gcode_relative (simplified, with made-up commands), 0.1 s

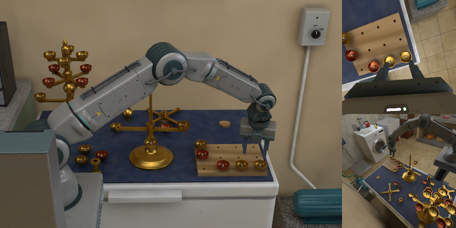R 338 -616 102, 19 -3 -98, -23 -97 -1, 55. Base. Camera -1047 -278 1019, 87 -4 -49, -4 -100 1

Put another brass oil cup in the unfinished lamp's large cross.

G91 G1 X0.4 Y-5.0 Z-1.9 A0.1 B0.0 C-0.6 S54.9
